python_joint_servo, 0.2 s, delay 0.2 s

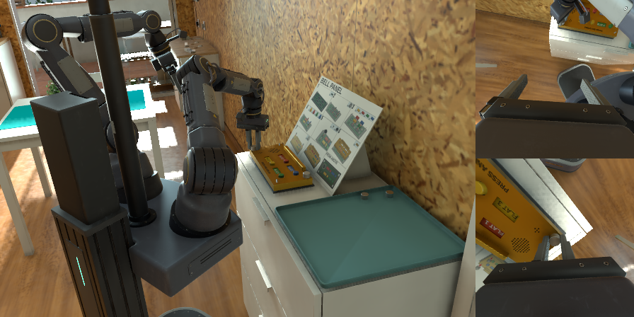R joints -54 77 -56 64 40 68 171, 541 67 861, 0 0 -100, -29 96 0, 22. L joints 1 -15 13 111 -11 71 -19, 336 213 1123, 27 -15 -95, -50 -86 0, 110. Torso joints 487. Base. Camera -556 -875 1493, 66 62 -43, 66 -75 -7
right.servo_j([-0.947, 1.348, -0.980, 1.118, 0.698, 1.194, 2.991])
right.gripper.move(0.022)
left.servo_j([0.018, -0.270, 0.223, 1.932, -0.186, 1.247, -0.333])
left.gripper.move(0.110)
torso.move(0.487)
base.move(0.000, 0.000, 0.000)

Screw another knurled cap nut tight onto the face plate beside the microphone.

right.servo_j([-0.952, 1.342, -0.983, 1.119, 0.693, 1.199, 2.989])
right.gripper.move(0.037)
